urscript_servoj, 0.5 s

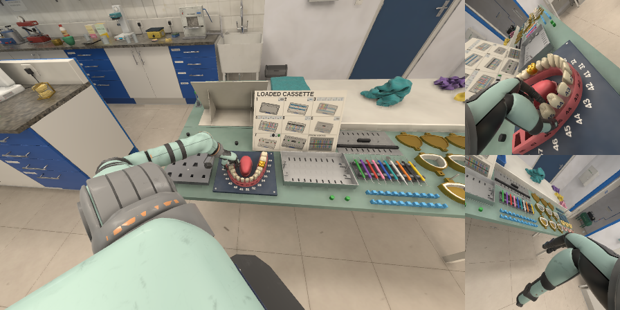R joints 36 -12 18 131 59 -164 57, 439 -224 1041, 0 0 -100, 100 0 0, 81, tips 13 -10 103, 18 89 104, 3 90 105. L joints -17 59 5 102 90 -55 -15, 342 457 831, 0 0 -100, -91 42 0, 19, tips 13 -17 104, 13 -62 105, 6 -37 56. Torso joints 301. Base. Head 52 45. Camera 78 66 1429, 39 55 -74, 78 -62 -5
servoj([0.6201, -0.2145, 0.3155, 2.2782, 1.0333, -2.8669, 0.9908]) # right
rq_move(0) # right
set_thumb([0.013, -0.010, 0.103]) # right
set_index([0.018, 0.089, 0.104]) # right
set_middle([0.003, 0.090, 0.105]) # right
servoj([-0.2931, 1.0210, 0.0915, 1.7876, 1.5777, -0.9670, -0.2704]) # left
rq_move(195) # left
set_thumb([0.013, -0.017, 0.104]) # left
set_index([0.013, -0.062, 0.105]) # left
set_middle([0.006, -0.037, 0.056]) # left
set_torso([0.301])
set_base([0.000, 0.000, 0.0000])
set_head([0.8992, 0.7838])

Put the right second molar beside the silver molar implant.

servoj([-0.3129, 1.0599, 0.1197, 1.8256, 1.6012, -0.9806, -0.2319]) # left
rq_move(189) # left
set_thumb([0.013, -0.016, 0.104]) # left
set_middle([0.006, -0.037, 0.061]) # left
set_base([0.000, 0.000, 0.0003])
set_head([0.8981, 0.7841])
